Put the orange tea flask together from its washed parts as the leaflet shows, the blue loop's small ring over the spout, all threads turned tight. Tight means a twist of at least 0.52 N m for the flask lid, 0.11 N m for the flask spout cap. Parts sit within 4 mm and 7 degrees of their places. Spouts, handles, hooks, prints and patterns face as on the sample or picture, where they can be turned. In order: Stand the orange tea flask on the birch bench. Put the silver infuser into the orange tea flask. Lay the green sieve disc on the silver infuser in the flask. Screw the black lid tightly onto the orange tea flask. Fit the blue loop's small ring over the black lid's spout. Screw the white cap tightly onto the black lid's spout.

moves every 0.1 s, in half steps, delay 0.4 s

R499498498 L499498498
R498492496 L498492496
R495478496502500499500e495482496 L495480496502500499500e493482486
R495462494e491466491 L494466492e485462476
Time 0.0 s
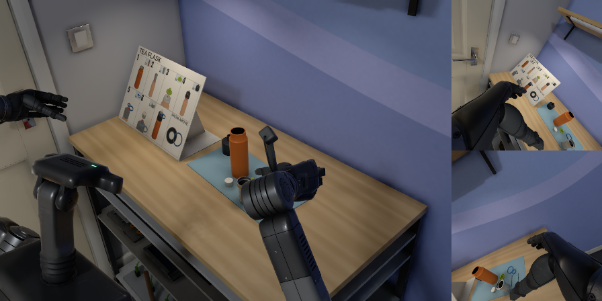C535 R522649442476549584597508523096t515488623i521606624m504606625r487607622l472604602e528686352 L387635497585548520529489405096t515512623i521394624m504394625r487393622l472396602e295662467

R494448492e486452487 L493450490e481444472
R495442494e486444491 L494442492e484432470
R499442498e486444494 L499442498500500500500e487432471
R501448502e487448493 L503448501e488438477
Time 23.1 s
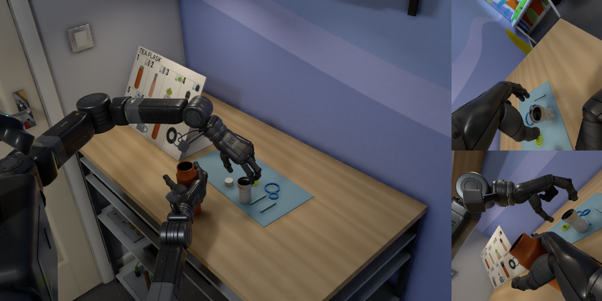C535 R454697506452497588588495548060t519516627i523592628m503589627r485589625l470608600e443717377 L497698502517596521420500561066t515494625i524413626m507412626r490460566l479461560e397655526

Rt499530487i500494501m501488497r501488499
Rm501488497r501487498l499505496
Rm501488496r502488498l499502498
hold
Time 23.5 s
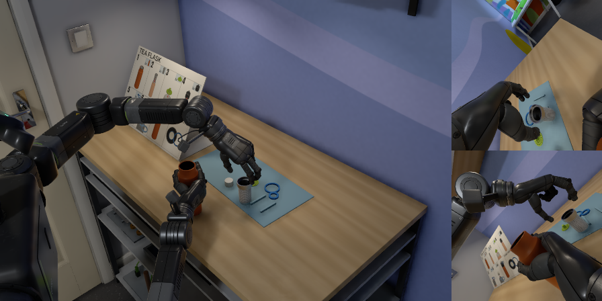C535 R454697506452497588588495548031t523539622i521603625m503568623r485571623l469609599e443717376 L497698502517596521420500561066t515494625i524413626m507412626r490460566l479461560e397655526

Rm501488496l500499501
L499500498t500496500i500504500m500505500
Rr502492499 L499506498
Ri500496501m500492498 L500512500t500496500i500504500m500505500
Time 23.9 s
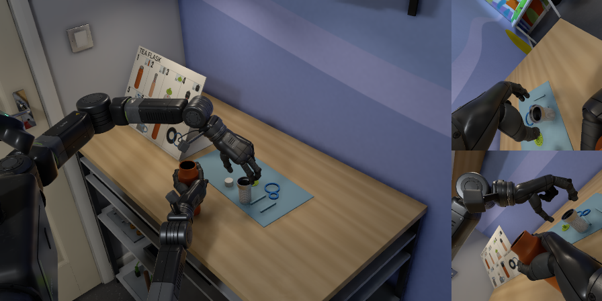C535 R454697506452497588588495548025t524539622i521600625m504559621r485566623l469612597e443717377 L497698502517596521420500561066t515494625i524413626m507412626r490460566l479461560e397655526

Rr501492499 L501518502t500496500i500504500m500506500
L504522502t500496500i500505500m500506500
L504526502i500505500m500506500e506504498
L504522502t500496500i500505500m500506500
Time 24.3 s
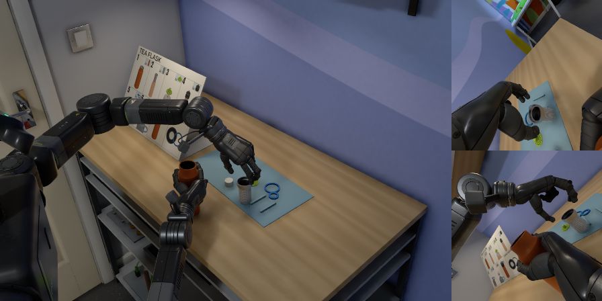C535 R454697506452497588588495548025t525539623i521600625m504559621r486566623l469611598e443717377 L497699503517596521421500561059t515490625i524417626m507417626r490460566l479461560e397656526

L501514502t500496500i500505500m500506500
L500510500t500496500i500506500m500506500
Lt500496500i500506500m500507500
Lt500501500i500506500m500501499
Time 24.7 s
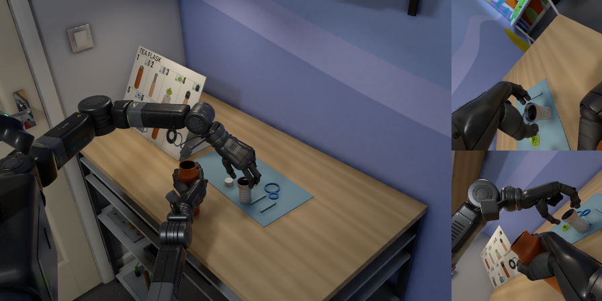C535 R454697506452497588588495548025t525539623i520600625m503559622r485566623l469611598e443717377 L498704503517596521420500561048t515486625i524422626m507424626r490460566l479461560e397657526

Lt500498500i499502500m500502499
Lt500491499i499503499m500505498r500500499l500500499
Lt501484497i499505498m500508498r500500497l500500497
Lt501485498m500507498l501500497
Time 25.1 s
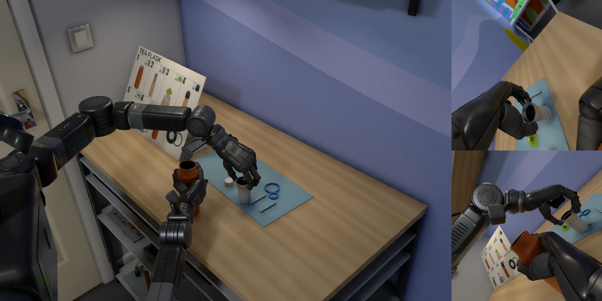C535 R454697506452497588588495548025t525539623i520600625m503559622r485566623l469611598e443717376 L499706504517596521421501561041t515485625i524429626m507429626r490460566l479461560e397658526

Li499506499m499508498r500500497
Lr500500497l501499497
L499494498
L499486498r500500497l500500498
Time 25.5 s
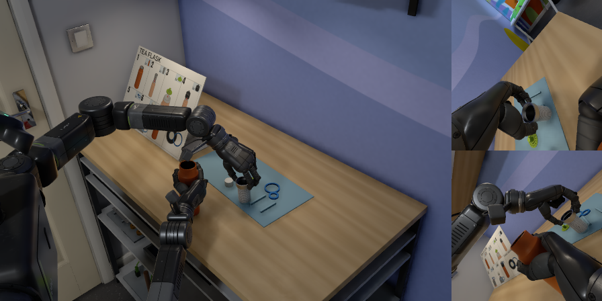C535 R454697506452497588588495548025t525539623i520600625m503559622r485566623l469611598e443717377 L499706504517596521421500561039t515483624i524429625m507429626r491460564l479461557e397658526

L498472497t500486498r500500497l500500498
L492450496
L482430496r499499497l500499498
L465414494500500503500
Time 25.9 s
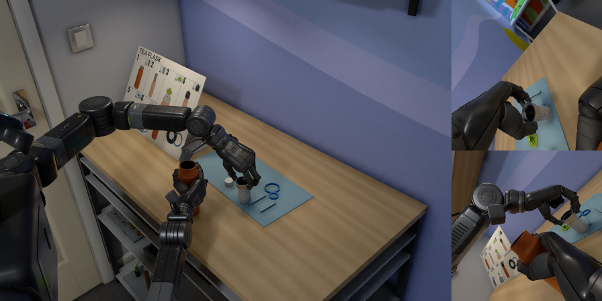C535 R454697506452497588588495548025t525539623i520600625m503559622r485566623l469611598e443717377 L499705504517596521421500561039t515483625i524429625m506430626r491460561l479460554e397657526

L451406492498500504500
L443406491
L440408490498500504500t500484497i500507498r500498499l500499499e462466509
L439410489t500483497i499508498m500509497e465466507
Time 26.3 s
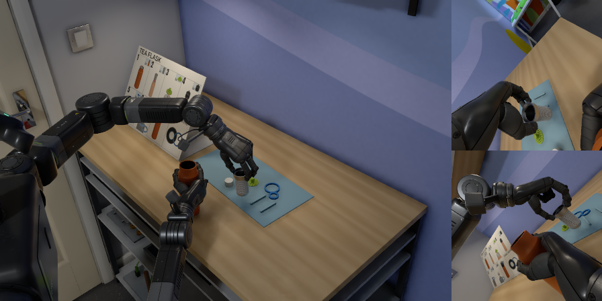C535 R454697506452497588588495548025t525539623i520600625m503559622r485566623l469611598e443717376 L495693504517596521420500561039t515483625i524429625m506430626r490460558l479460552e395654527

L439410489498500504500t500481496i499509498m500510497e466470505
L436412489498500504500r500498499e466476505
L434410490498500504500e467476503
L430414491498500504500
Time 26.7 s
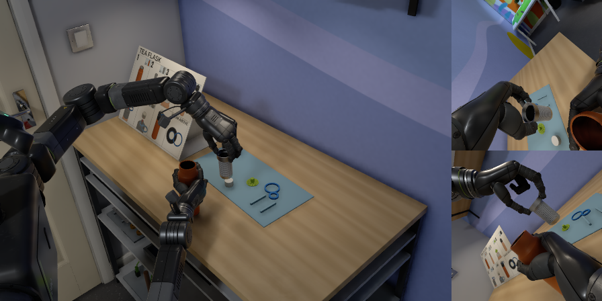C535 R454697506452497588588495548025t525539623i520600625m503559622r485566623l469611598e443717376 L484675502515597520420499561039t515483624i524430625m506430626r490458556l478459551e387647529

L432426489498500504500
L442476489498500504500
L458526492
L478552497
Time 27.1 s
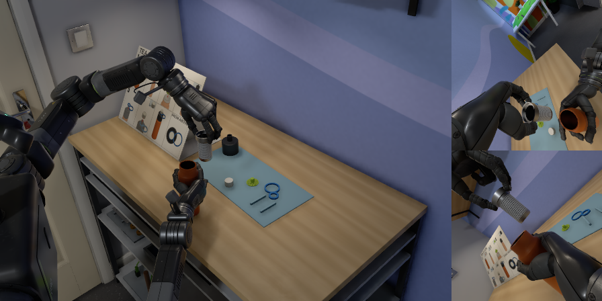C535 R454697506452497588588495548025t525539623i520600625m503559622r485566623l469611598e443717376 L471658501513597519420499561038t514483624i524430625m506430626r490457556l478458551e381642529

L492546499t501487498i499506499m501508498
L500528497
hold
hold
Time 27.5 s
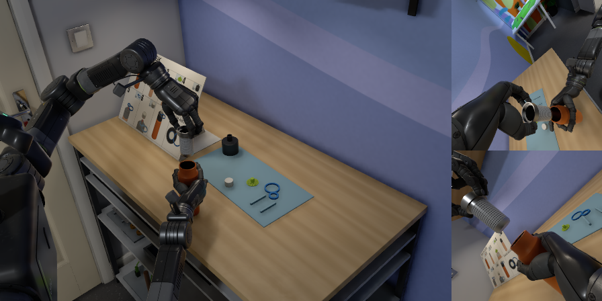C535 R453697506452497588588495548025t525539623i520600625m503559622r485566623l469611598e443717376 L461659499511598518420498561038t514483624i524430625m506430626r490457556l478458551e374644530

hold
hold
L499498496
L501502494
